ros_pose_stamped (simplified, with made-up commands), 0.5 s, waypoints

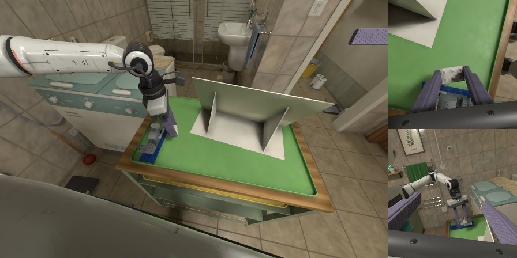R 436 -206 448, -3 100 -7, 94 1 -34, 128. L 434 180 117, 7 -17 -98, -92 -39 0, 47. Base. Head 15 50. Camera 144 20 498, 62 17 -77, 26 -97 0
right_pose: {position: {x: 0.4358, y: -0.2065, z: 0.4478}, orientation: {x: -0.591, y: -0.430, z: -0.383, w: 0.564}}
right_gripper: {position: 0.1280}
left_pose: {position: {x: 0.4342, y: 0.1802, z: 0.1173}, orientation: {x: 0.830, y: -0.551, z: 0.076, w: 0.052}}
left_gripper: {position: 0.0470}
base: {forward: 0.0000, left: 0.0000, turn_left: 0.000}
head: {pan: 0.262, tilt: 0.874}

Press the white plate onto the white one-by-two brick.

right_pose: {position: {x: 0.4358, y: -0.2065, z: 0.4477}, orientation: {x: -0.590, y: -0.431, z: -0.383, w: 0.564}}
left_pose: {position: {x: 0.4555, y: 0.2652, z: 0.1188}, orientation: {x: 0.739, y: -0.668, z: 0.063, w: 0.058}}
left_gripper: {position: 0.0371}
base: {forward: 0.0000, left: -0.0001, turn_left: 0.000}
